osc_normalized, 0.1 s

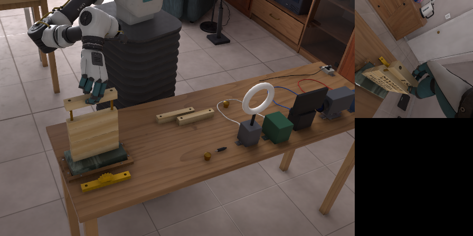R 451 -536 272, -12 -37 -92, 97 -23 -3, 19, tips 14 33 125, 22 67 125, 3 67 125, -10 40 66, -21 39 60. Base. Camera 1279 -999 968, -54 55 -63, 67 74 8

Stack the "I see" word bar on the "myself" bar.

[-0.001, 0.006, -0.003, 0.000, 0.000, 0.000, 0.91, 0.000, 0.000, 0.000, 0.000, 0.000, 0.000, 0.000, 0.000, 0.000, 0.000, 0.000, 0.000, 0.000, 0.000, 0.000, 0.000, 0.000, 0.000]
